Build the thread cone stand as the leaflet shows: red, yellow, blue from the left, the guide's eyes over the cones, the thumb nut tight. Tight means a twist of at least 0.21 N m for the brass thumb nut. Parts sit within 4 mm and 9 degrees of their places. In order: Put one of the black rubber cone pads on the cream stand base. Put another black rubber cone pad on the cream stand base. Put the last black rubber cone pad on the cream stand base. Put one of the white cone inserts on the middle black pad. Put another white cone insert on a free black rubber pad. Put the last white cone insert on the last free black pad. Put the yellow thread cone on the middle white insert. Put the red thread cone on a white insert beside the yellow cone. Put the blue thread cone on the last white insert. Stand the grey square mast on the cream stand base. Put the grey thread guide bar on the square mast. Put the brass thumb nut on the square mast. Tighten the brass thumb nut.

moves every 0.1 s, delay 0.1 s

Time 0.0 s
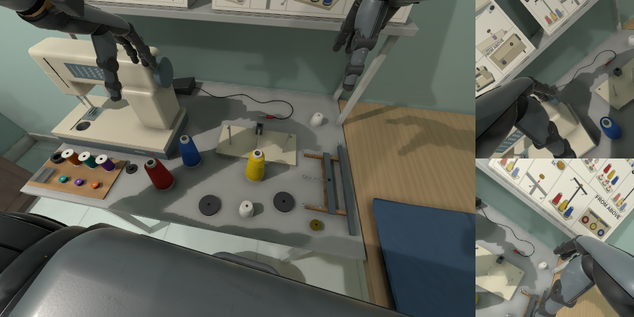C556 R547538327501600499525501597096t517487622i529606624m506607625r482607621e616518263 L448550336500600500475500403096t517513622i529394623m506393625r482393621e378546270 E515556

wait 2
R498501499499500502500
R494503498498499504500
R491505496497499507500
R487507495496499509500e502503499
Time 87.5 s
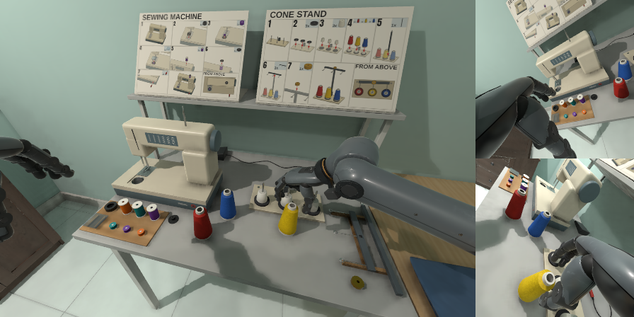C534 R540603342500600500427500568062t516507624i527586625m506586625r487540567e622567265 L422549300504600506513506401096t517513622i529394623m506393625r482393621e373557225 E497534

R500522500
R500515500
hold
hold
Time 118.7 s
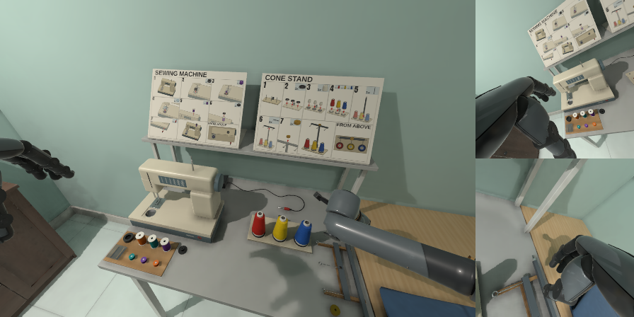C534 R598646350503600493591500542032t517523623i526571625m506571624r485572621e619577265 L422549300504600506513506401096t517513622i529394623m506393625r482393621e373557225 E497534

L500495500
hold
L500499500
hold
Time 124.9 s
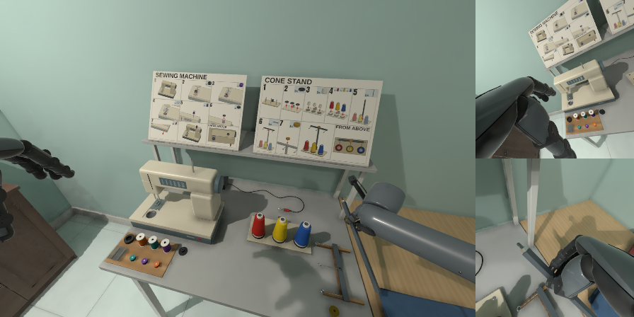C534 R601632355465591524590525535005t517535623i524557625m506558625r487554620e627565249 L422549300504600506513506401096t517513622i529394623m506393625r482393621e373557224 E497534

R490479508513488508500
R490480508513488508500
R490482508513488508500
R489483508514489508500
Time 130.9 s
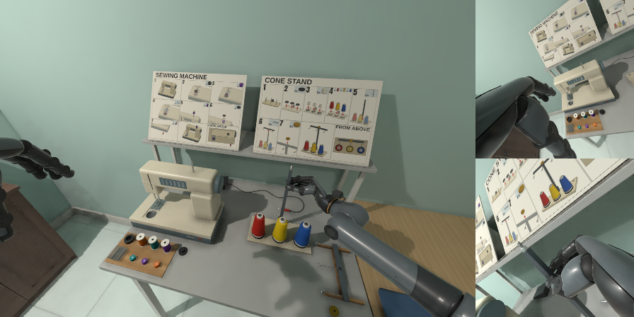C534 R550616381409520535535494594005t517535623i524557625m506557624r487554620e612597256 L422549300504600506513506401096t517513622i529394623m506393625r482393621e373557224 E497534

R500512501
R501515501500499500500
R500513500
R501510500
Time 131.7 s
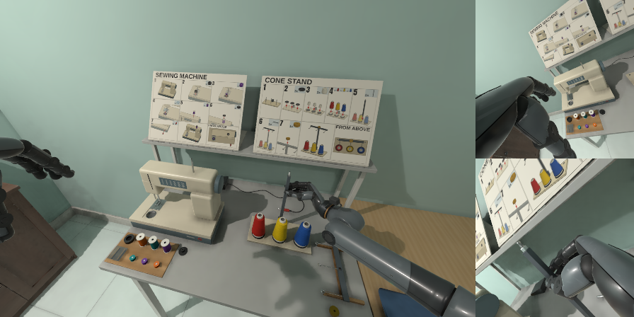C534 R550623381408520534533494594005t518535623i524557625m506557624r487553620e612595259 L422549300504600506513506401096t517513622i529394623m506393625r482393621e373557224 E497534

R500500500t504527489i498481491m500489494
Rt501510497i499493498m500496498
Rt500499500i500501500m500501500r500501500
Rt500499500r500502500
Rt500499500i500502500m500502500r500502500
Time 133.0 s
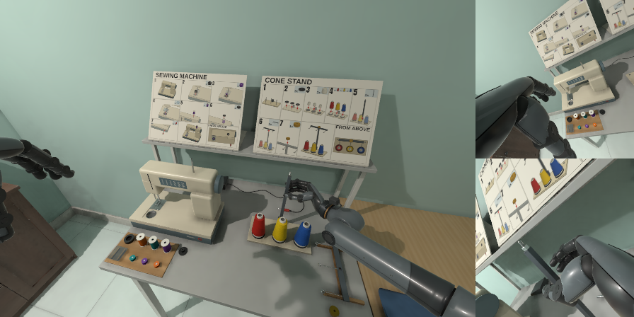C534 R550623381408520534533494594036t517521623i526573624m506573625r485572621e612595259 L422549300504600506513506401096t517513622i529394623m506393625r482393621e373557224 E497534

R509498496
R518496492
R526494487497503499500
R527494482494506497500
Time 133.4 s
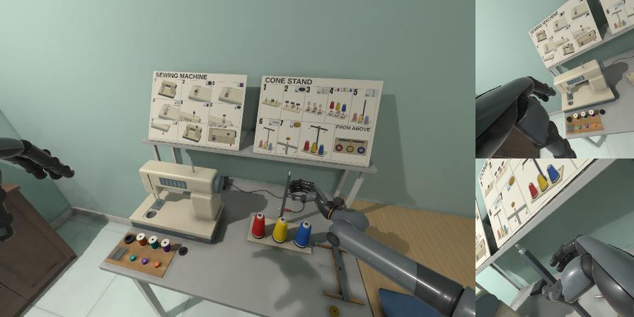C534 R557621378409522535535495594036t517521623i526573624m506573625r485573621e616591255 L422549300504600506513506401096t517513622i529394623m506393625r482393621e373557224 E497534

R520497479490509495500
R513500479488511494500
R512505480488513494500
R511510481488514493500e473530472
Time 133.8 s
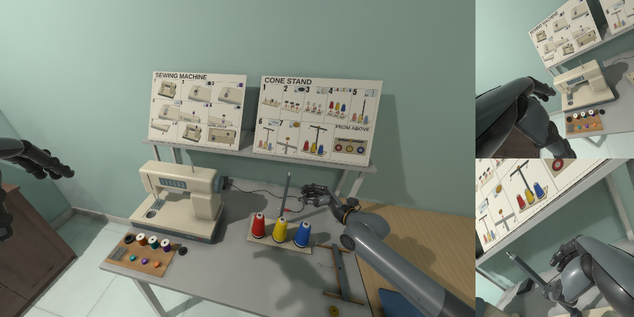C534 R564621371416533543547505588036t517521623i526573624m506573625r485573621e608605239 L422549300504600506513506401096t517513622i529394623m506393625r482393621e373557225 E497534

R511513481487514493500e477521478
R510514481487513494500
R510515481488513494500
R509516482488513494500
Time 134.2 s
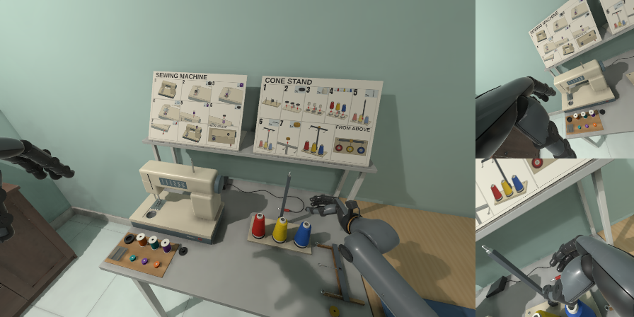C534 R569628362429550551564515575036t517521623i526573624m506573625r485573621e600613230 L422549300504600506513506401096t517513622i529394623m506393625r482393621e373557224 E497534

R508516482487513494500
R507517482487513493500
R508518483487513493500
R508517483487513494500
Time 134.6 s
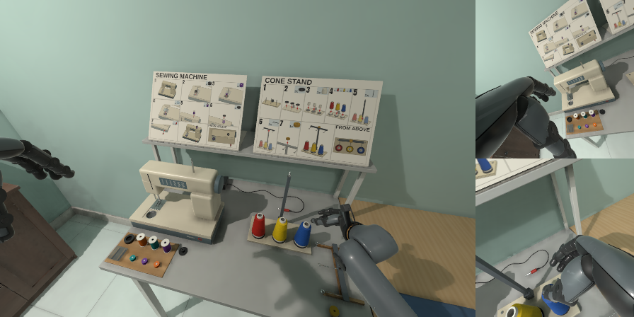C534 R575636354447567552581521554036t517521623i526573624m506573625r485573621e594616227 L422549300504600506513506401096t517513622i529394623m506393625r482393621e373557224 E497534

R507517483487513494500
R507518483488513493500
R508518483487513493500e496504505
R508518483487513494500
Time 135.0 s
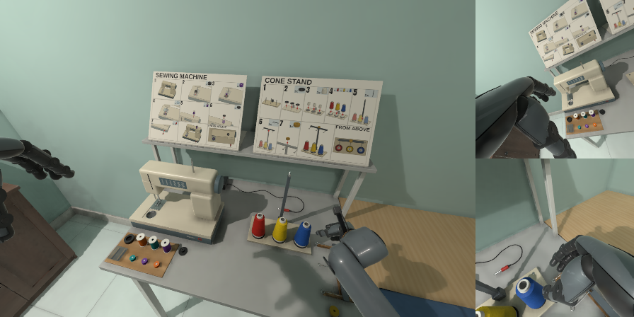C534 R580644346464581547592522533036t517521623i526573624m506573625r485573621e591618227 L422549300504600506513506401096t517513622i529394623m506393625r482393621e373557224 E497534

R508517484487513494500
R508518484487512493500
R508518484487512493500
R508518484487513494500
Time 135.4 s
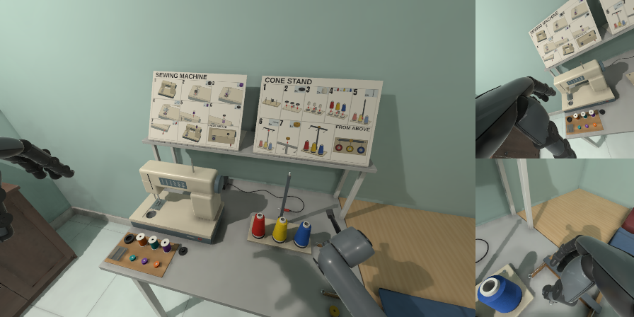C534 R584652338480591536598517511036t517521623i526573624m506573625r485573621e588620231 L422549300504600506513506401096t517513622i529394623m506393625r482393621e373557224 E497534

R508518484487513494500
R508518484487513493500
R509519484487513493500
R509518485487512494500e495502513
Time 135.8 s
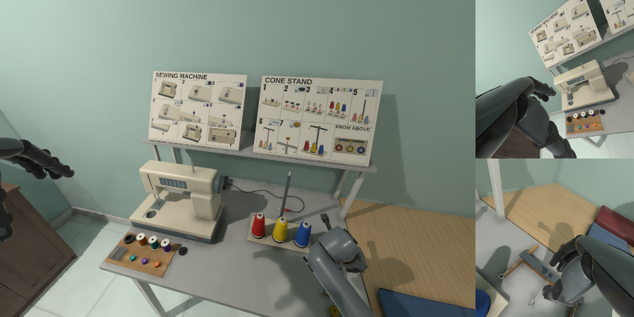C534 R589660330495598520599507489036t517521623i526573624m506573625r485573621e585622235 L422549300504600506513506401096t517513622i529394623m506393625r482393621e373557224 E497534

R508515487489510495500
R506511490492508496500
R503506494496505498500
hold
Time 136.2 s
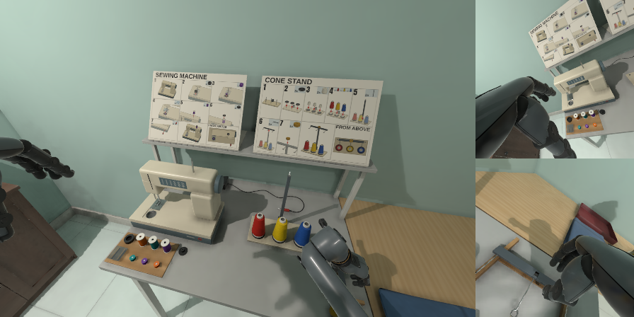C534 R592665325502600509597500477036t517521623i526573624m506573625r485573621e583622239 L422549300504600506513506401096t517513622i529394623m506393625r482393621e373557224 E497534

hold
hold
R501505501
R501510501
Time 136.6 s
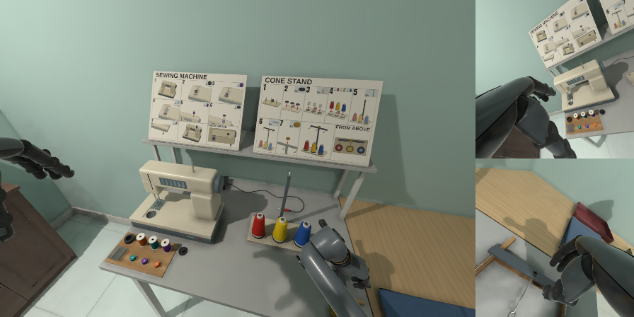C534 R592666325502600508597500477036t517521623i526573624m506573625r485573621e583622239 L422549300504600506513506401096t517513622i529394623m506393625r482393621e373557225 E497534

R500512501
R500512501
R501512501
R501512501
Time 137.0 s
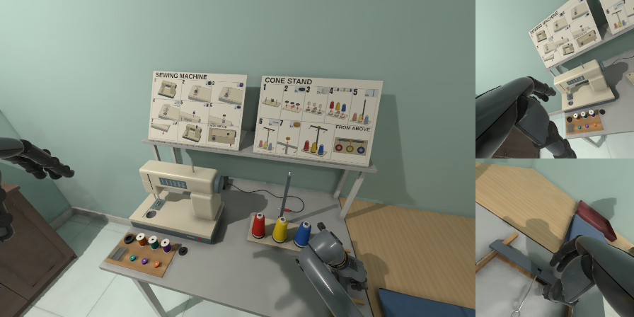C534 R592672326502600508597500477036t517521623i526573624m506573625r485573621e582623239 L422549300504600506513506401096t517513622i529394623m506393625r482393621e373557224 E497534

hold
R500502500
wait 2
R500500500t500505500i500496500m500495500r500496500
hold
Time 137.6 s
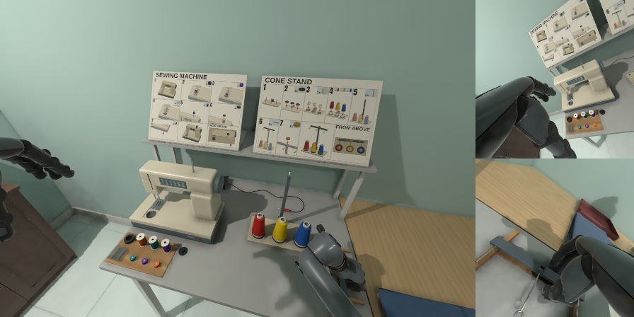C534 R592673326502600508597500477031t517523623i526571624m506571625r485571621e582623239 L422549300504600506513506401096t517513622i529394623m506393625r482393621e373557225 E497534

Ri500496500m500495500r500496500
Rt500504500i500496500m500495500r500496500
Ri500496500m500495500r500496500
Rt500503500i500496500m500495500r500496500
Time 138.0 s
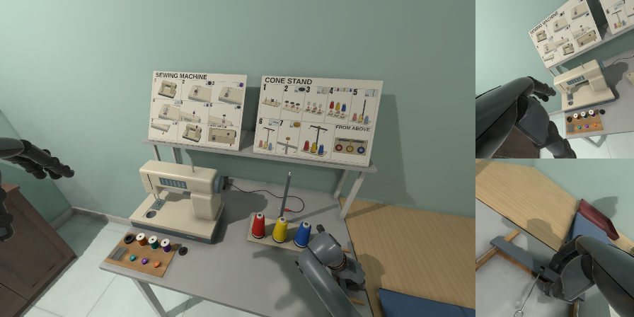C534 R592673326502600508597500477022t517527623i525567624m506565625r486567621e582623239 L422549300504600506513506401096t517513622i529394623m506393625r482393621e373557224 E497534

Rt500503500i500496500m500495500r500496500
Rt500503500i500496500m500495500r500496500
Rt500504500i500496500m500494500r500496500
Rt500499500i500496500m500500499r500496500
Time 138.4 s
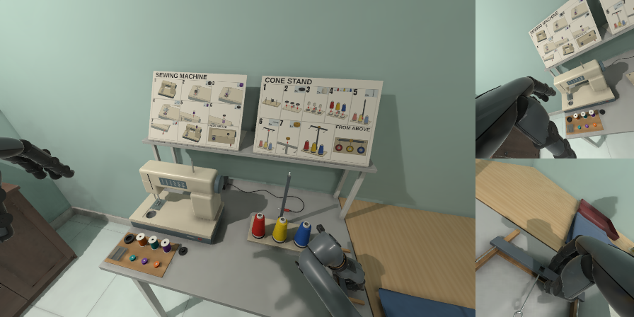C534 R592673326502600508597500477016t517529624i525562624m506561626r486562621e582623239 L422549300504600506513506401096t517513622i529394623m506393625r482393621e373557224 E497534

Ri500496500r500496500
Rr500496500
Rt501517496i500494498m500494499r500496500
Rt503531489i499487495m500489497r500497499
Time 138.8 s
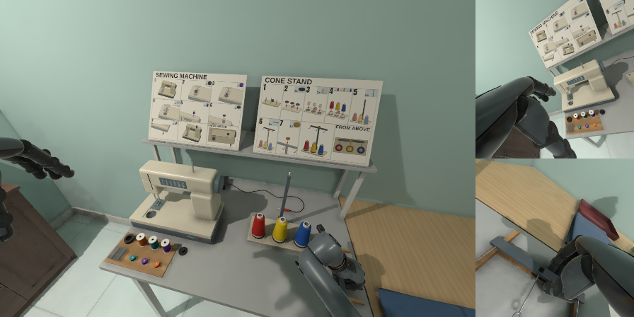C534 R592673326502600508597500477015t517528624i525559625m506560624r486559621e582623239 L422549300504600506513506401096t517513622i529394623m506393625r482393621e373557224 E497534

Rt505540481i498481491m500487495r500495498
Rr500494498
R500497500t505538482i498479491m500487494
R500490500i498479490
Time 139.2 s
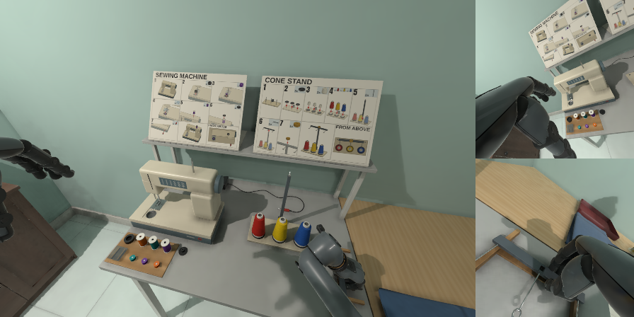C534 R592673326502600508597500477011t517532623i525560625m506559625r486558621e582623239 L422549300504600506513506401096t517513622i529394623m506393625r482393621e373557224 E497534

R503479503501498500500
R508469507501494500500e514494501
R513462512501488499500e521491502
R515459516501484499500e524489503
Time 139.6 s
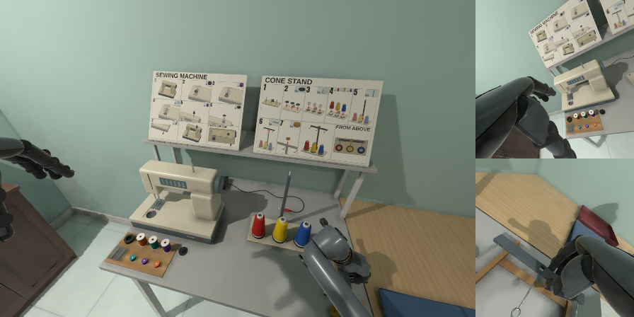C534 R595661329502599510599500486011t517531623i525560624m506559625r486558621e587621239 L422549300504600506513506401096t517513622i529394623m506393625r482393621e373557224 E497534

R513457519502482500500e523488504
R508456520502481501500e521487506
R501456519502481501500e518488508
R494457518502481501500
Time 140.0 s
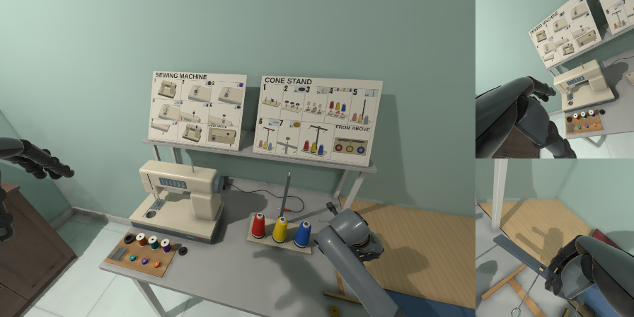C534 R598642337498599513599500514011t517531623i525560624m506559625r486558621e596615242 L422549300504600506513506401096t517513622i529394623m506393625r482393621e373557224 E497534

R488459516502481500500
R482461514502481499500
R476464513502481498500
R471467512501481497500e507491515
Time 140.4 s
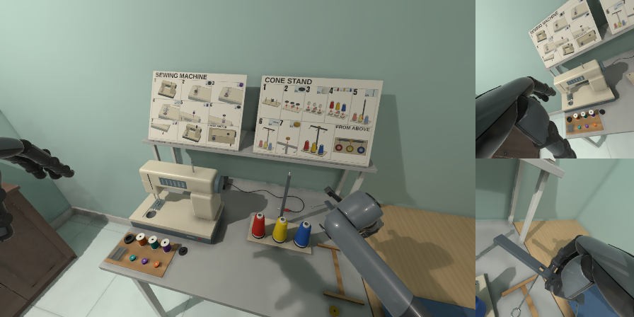C534 R591625344496599515591497541011t517531623i525560624m506559625r486558621e600612247 L422549300504600506513506401096t517513622i529394623m506393625r482393621e373557224 E497534

R468470512501482497500e506491518
R466471512502482496500
R465472515501481497500
R465472518500481497500
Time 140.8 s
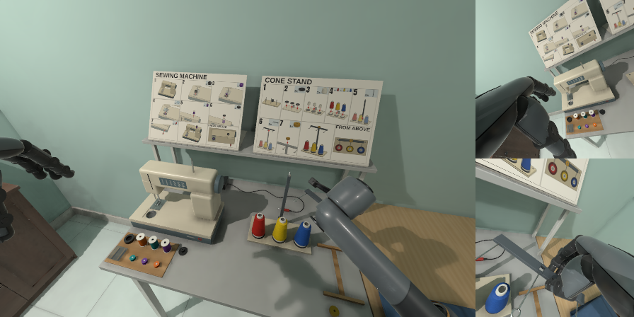C534 R577613349498599515576492565011t517531623i525560624m506559625r486558621e601608256 L422549300504600506513506401096t517513622i529394623m506393625r482393621e373557225 E497534

R466471523499481498500
R468471528498481500500
R471472533497481502500
R475475536496481502500
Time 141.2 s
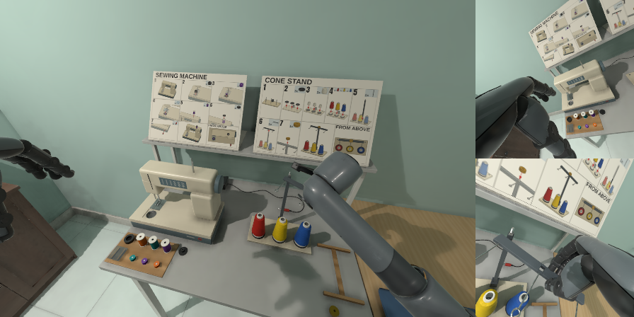C534 R561599362495599510551494585011t517531623i525560624m506559625r486558621e597603272 L422549300504600506513506401096t517513622i529394623m506393625r482393621e373557224 E497534

R479480538497482502500e491479534
R484486538497482502500i498479491m500486493r500494497
R489492534497483501500
R494497527498486501500
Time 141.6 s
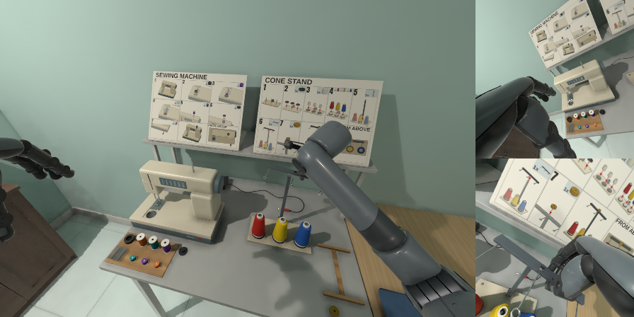C534 R555594376492600504530499595011t518531623i525560624m506559624r486557620e593594285 L422549300504600506513506401096t517513622i529394623m506393625r482393621e373557224 E497534

R497500517499491501500
Rr500496499
hold
hold
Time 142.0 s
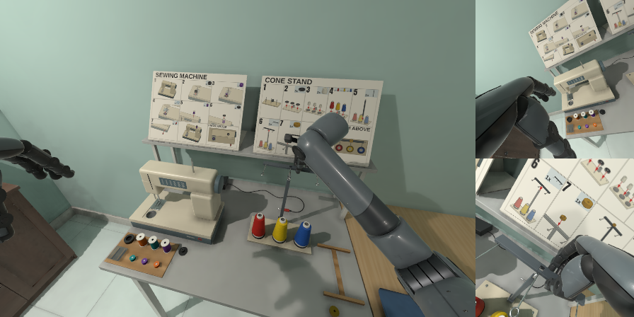C534 R554594380491600502523500597011t518531623i525560625m506559624r486558621e592593288 L422549300504600506513506401096t517513622i529394623m506393625r482393621e373557224 E497534

hold
hold
R500505502501496500500
R501510502502493500500
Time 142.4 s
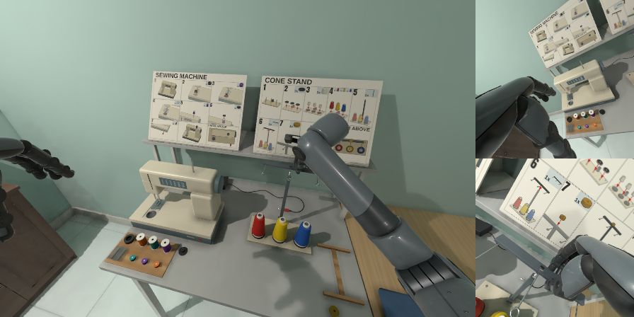C534 R554596381491600503519499598011t518531623i525560625m506559624r486558621e593593287 L422549300504600506513506401096t517513622i529394623m506393625r482393621e373557224 E497534

R502511501502494500500
R501509501
R500509500501499500500
R499508500
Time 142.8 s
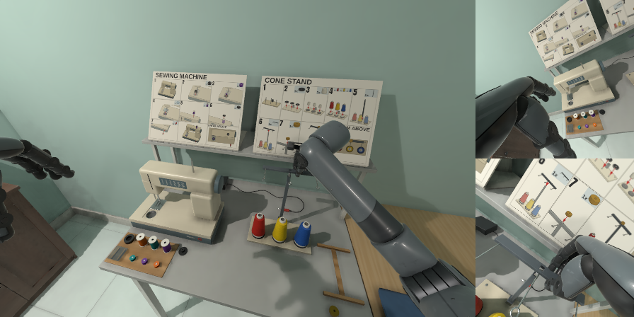C534 R554599381491600504515497599011t518531623i525560625m506559624r486558621e594595284 L422549300504600506513506401096t517513622i529394623m506393625r482393621e373557224 E497534

R500504500
hold
hold
hold
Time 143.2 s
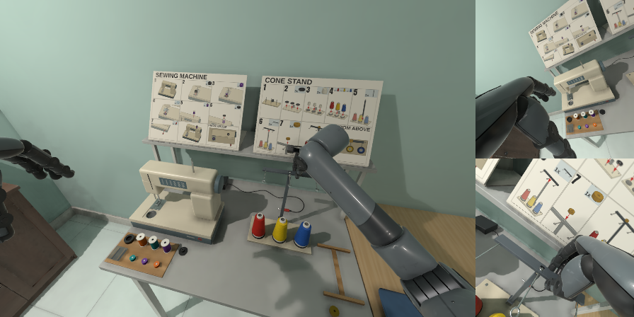C534 R554601381491600505515497599011t518531623i525560625m506559624r486558621e594596284 L422549300504600506513506401096t517513622i529394623m506393625r482393621e373557224 E497534

R500502499500499500500t503537482r500495498
R500503499501499501500
R500504499
R500504500
R500504500
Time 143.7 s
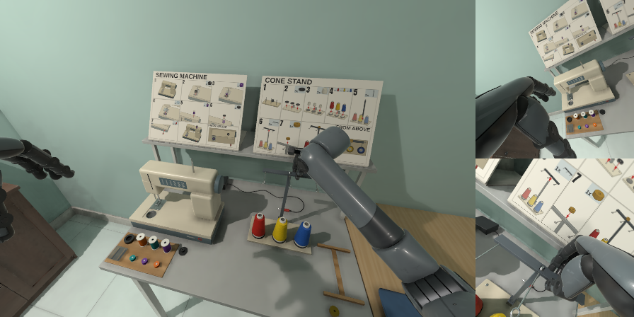C534 R554602381490599505514496599011t517531623i525560624m506559624r486558621e594597283 L422549300504600506513506401096t517513622i529394623m506393625r482393621e373557224 E497534

R500504500
hold
hold
hold
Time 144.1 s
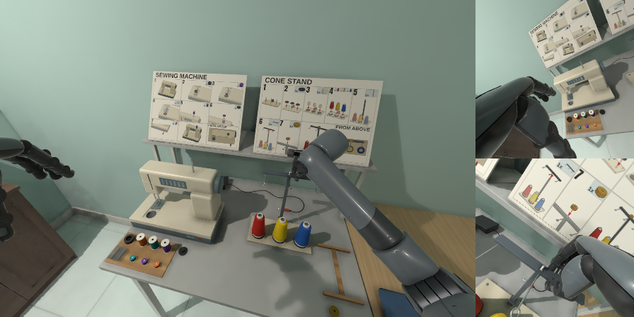C534 R554603381490599505514496599011t517531623i525560624m506559624r486558621e594597282 L422549300504600506513506401096t517513622i529394623m506393625r482393621e373557224 E497534

Rt501520493i499489496m500493497r500497499
Rt500501500i500499500m500499500r500499500
Rt500499500i500501500m500501500r500501500
Rt500499500i500502500m500502500r500502500
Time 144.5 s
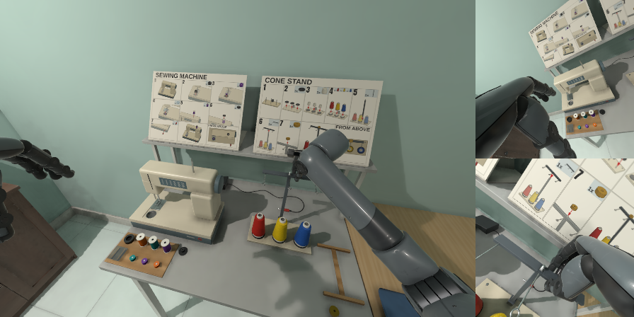C534 R554603381490599505514496599016t517528624i525561625m506560625r486558621e594597282 L422549300504600506513506401096t517513622i529394623m506393625r482393621e373557224 E497534

Rt500499500i500502500m500502500r500503500
Rt500499500i500503500m500503500r500503500
Rt500493500i501508500m500509500r499510500
Rt500492500i501510500m500511500r499510500
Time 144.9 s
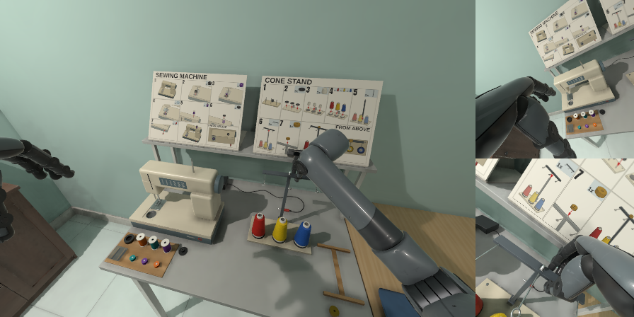C534 R554603381490599505514496599022t517526624i525565625m506564625r486563621e594597282 L422549300504600506513506401096t517513622i529394623m506393625r482393621e373557224 E497534

Rm500509500r499510500
Rm500508500
Rt500499500m500507500
Rm500506500
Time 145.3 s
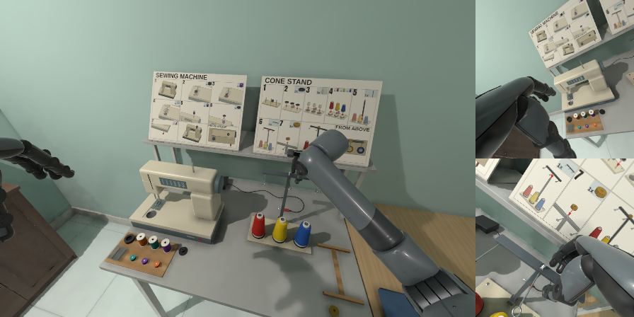C534 R554603381490599506514496599035t517520624i526573625m506570624r485573621e594597283 L422549300504600506513506401096t517513622i529394623m506393625r482393621e373557225 E497534

Rm500506500
Rm500507500
R501496502t500501500
R501489501m500507501
R499484494m500503501
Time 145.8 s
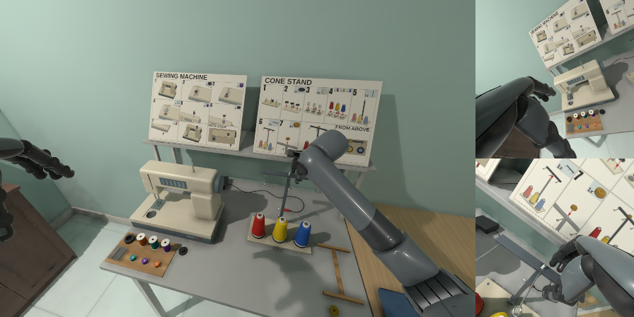C534 R554601380490599506514496599038t517520624i526573625m506576624r485573621e594596283 L422549300504600506513506401096t517513622i529394623m506393625r482393621e373557225 E497534

R495480482
R493481474m500497500
R494488472m500496500
R496495479
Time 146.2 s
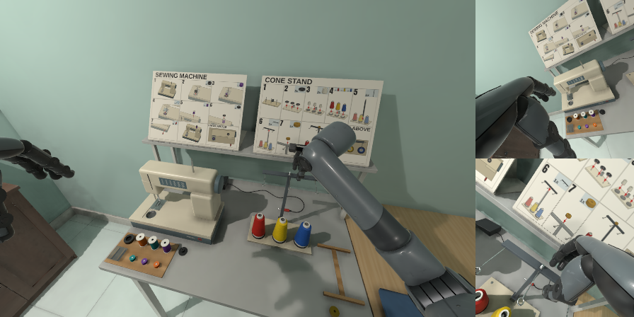C534 R552594371490599506514496599037t517521624i526573625m506575625r485573621e596597281 L422549300504600506513506401096t517513622i529394623m506393625r482393621e373557225 E497534

R498499491
hold
hold
hold
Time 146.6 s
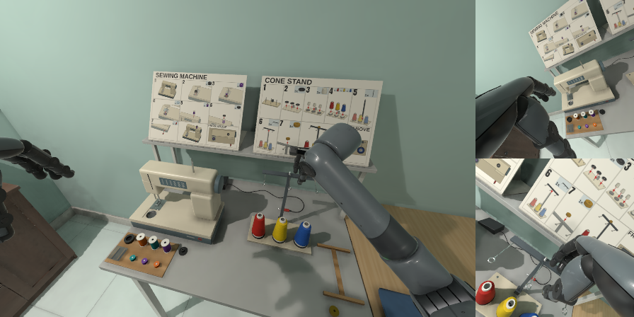C534 R552594369490599505514496599036t517521624i526573625m506574625r485573621e596598280 L422549300504600506513506401096t517513622i529394623m506393625r482393621e373557224 E497534

Rt500499500i500502500
Rt499492501i501510502m500505501r500495498
Rt499480501i502520502m500516502r501481487
Rt500472499i503527499m500526501r502470468
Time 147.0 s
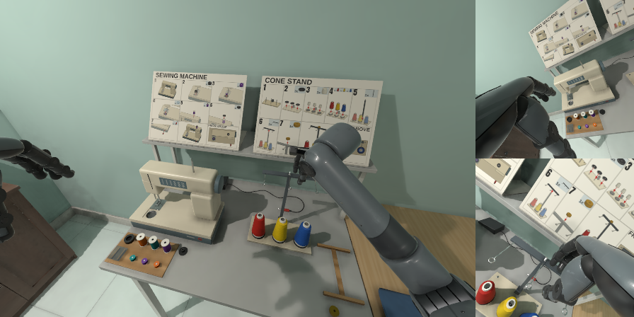C534 R552594369490599505514496599053t516512625i527584627m506580626r486565617e596598280 L422549300504600506513506401096t517513622i529394623m506393625r482393621e373557225 E497534

Rt501475497m500527498r501474455
Ri501512497r500488463
Rr500498479
Rt500498499i500503499
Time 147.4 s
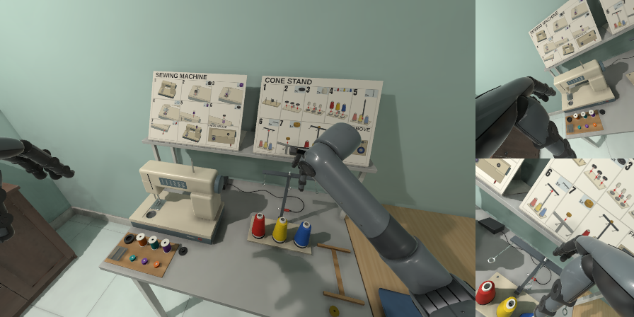C534 R552594369490599505514496599096t517488622i529605624m506606624r487540570e596598280 L422549300504600506513506401096t517513622i529394623m506393625r482393621e373557224 E497534

Rr500500497
R498500493t500504501i499494501m500494500
R495500480t500510502i499489501m500488500
R493502466500499499500t500515501i499489500m500487500
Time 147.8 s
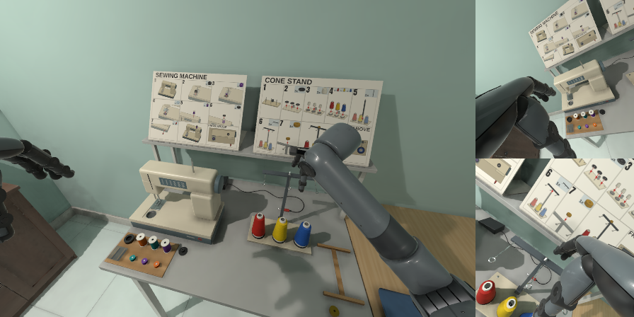C534 R551594366490599505514496599096t517490622i529601625m506603624r487540567e597599278 L422549300504600506513506401096t517513622i529394623m506393625r482393621e373557224 E497534

R493508454500497499500t499515501i499489500m500487500e512511472
R498517452500493499500t499512500i499488500m500488500
R506529456499489499500t500512500i499487500m500488500
R512538463499486498500t500507500i499493500
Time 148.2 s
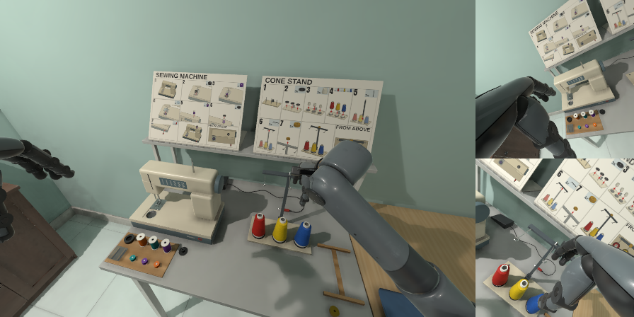C534 R550601346491599505504495600058t517509624i527583625m506584624r487540567e603604262 L422549300504600506513506401096t517513622i529394623m506393625r482393621e373557225 E497534

R516542468499484498500t501510500i500497500r500500499
R517544470499483498500t500499500i500498500r500500501
R517545471499483498500t500503500i500496500m500496500r500500501
R517544471499483498500t500509498i500494499m500494499r500500499
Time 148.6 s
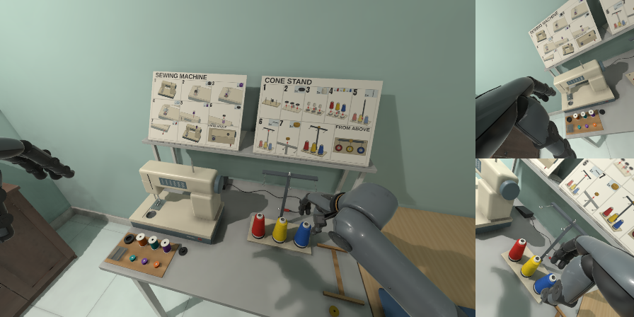C534 R556617334493600503483496598049t517514624i527580625m506580624r487540567e608606236 L422549300504600506513506401096t517513622i529394623m506393625r482393621e373557224 E497534

R517544471499483498500t501525495i499488498m500488497r500500497
R517544472499484499500t500501500i500499500m500499500r500500499
R518544472500484499500t500491501i500504501m500503501r500500501
R518544471500483498500
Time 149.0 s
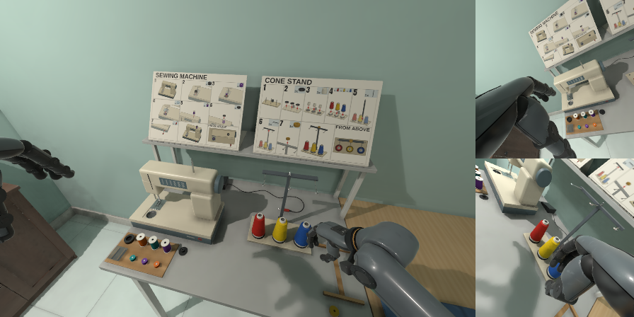C534 R563636322495600501460497591030t517526622i526573624m506573623r487540565e611600216 L422549300504600506513506401096t517513622i529394623m506393625r482393621e373557224 E497534

R518544471499483498500
R517544472499484498500
R517544472500484498500
R515539474500485498500
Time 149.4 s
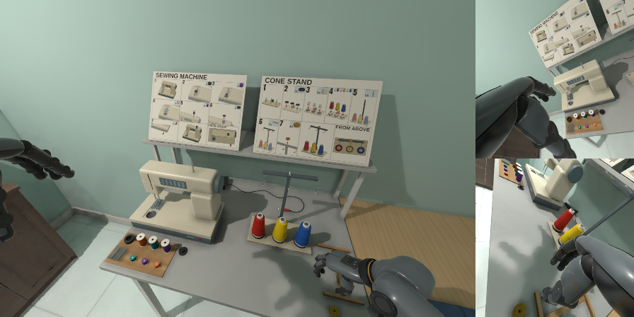C534 R572657308499600500436499577044t517516623i526577625m506576624r487540566e614591207 L422549300504600506513506401096t517513622i529394623m506393625r482393621e373557224 E497534

R513531479500488499500
R508520487500492499500
R503509494
R501502499499499500500
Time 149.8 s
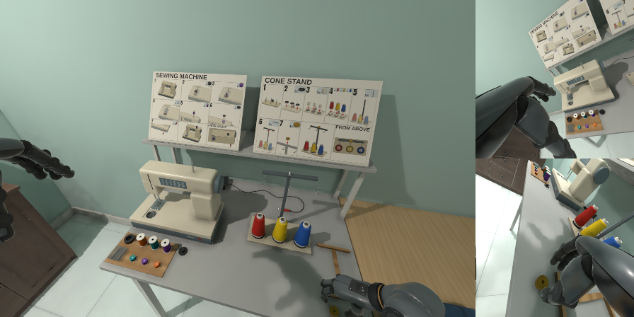C534 R576667302500600501427500568044t517516623i526577625m506576624r487540566e616587207 L422549300504600506513506401096t517513622i529394623m506393625r482393621e373557224 E497534

hold
hold
hold
R500507501
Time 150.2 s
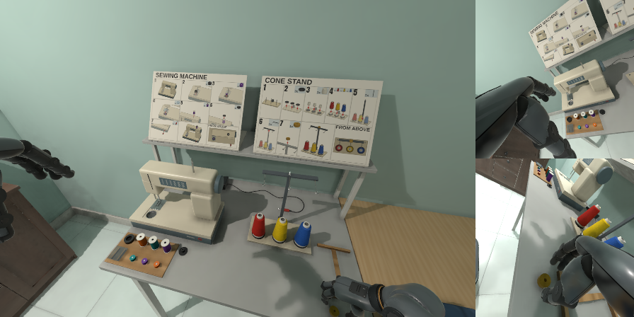C534 R576667302500600500427500568044t517516623i526577625m506576624r487540566e616587207 L422549300504600506513506401096t517513622i529394623m506393625r482393621e373557224 E497534

R500515502
R500519501
R500517500
R500510500
